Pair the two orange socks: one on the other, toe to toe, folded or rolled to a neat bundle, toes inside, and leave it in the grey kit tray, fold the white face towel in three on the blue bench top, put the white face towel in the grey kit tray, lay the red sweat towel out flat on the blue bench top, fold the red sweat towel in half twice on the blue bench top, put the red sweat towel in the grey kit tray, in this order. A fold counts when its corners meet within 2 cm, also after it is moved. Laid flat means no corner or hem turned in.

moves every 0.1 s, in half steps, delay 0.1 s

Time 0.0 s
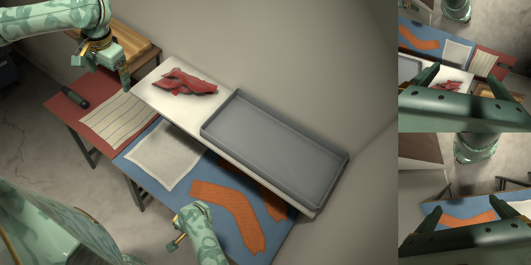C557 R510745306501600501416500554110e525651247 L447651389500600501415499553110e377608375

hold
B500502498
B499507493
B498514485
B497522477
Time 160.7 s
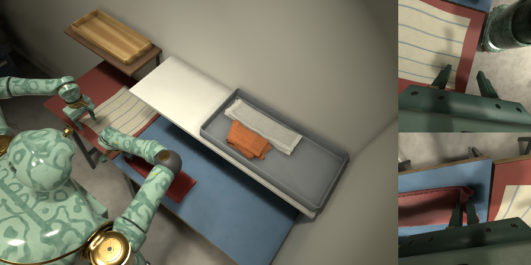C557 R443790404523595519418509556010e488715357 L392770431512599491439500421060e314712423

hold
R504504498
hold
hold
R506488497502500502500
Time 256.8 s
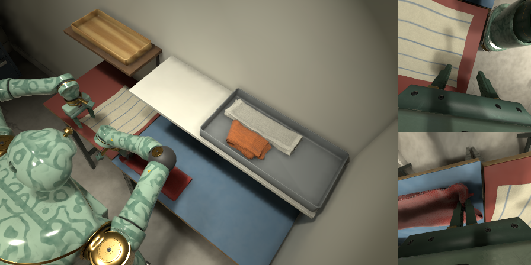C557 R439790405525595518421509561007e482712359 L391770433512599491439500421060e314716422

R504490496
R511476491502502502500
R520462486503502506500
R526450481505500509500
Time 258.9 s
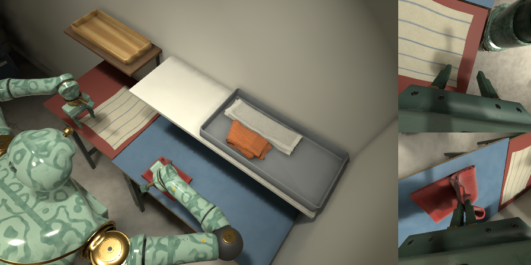C557 R478772375485586549429456556006e533713295 L391770433512599491439500421060e314716422

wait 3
R507506495504500504500
R515514490505500509500
R528524481509500513500
R537532476512498517500
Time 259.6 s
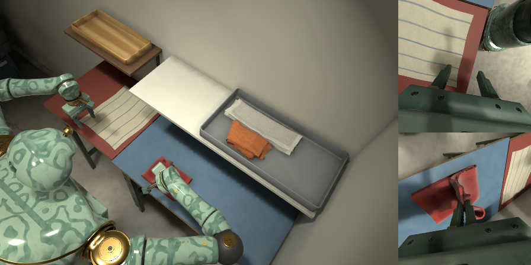C557 R481775373480583552432451554006e533716287 L391770433512599490439500421060e314716422

R541534472514498520500
R541534472512500517500
R533528477511500513500
R524520482507500509500
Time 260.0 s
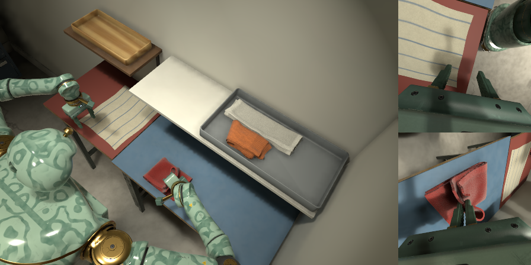C557 R489782368471576558438439549006e532719272 L391770433512599490439500421060e314716422

R513512489504500504500
R505506494502500502500
hold
R500500498
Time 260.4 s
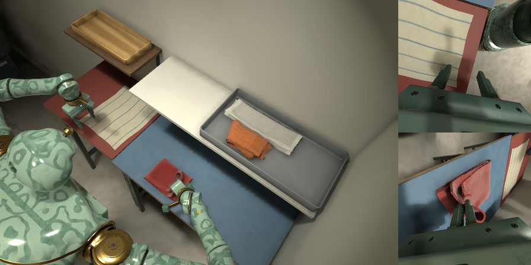C557 R492784366468573560440435547006e531720269 L391770433512599491439500421060e314716422

hold
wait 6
R500498500500500500514
hold
hold
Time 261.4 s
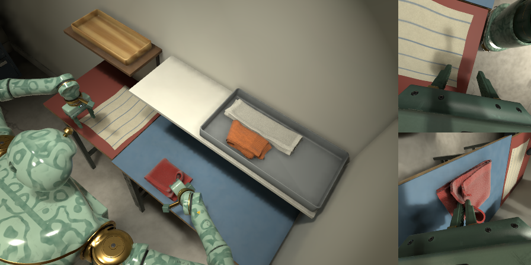C557 R492784366468574560440436547019e531720269 L391770433512599491439500421060e314716422

hold
R500500498
R505500494
R511498489
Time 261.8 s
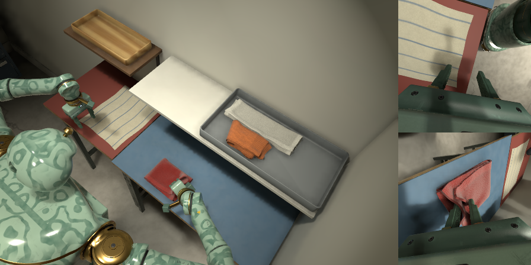C557 R492784366468574560440436547020e531719268 L391770433512599491439500421060e314716422

R522498482
R533498475
R535498472
R533496471496500498510
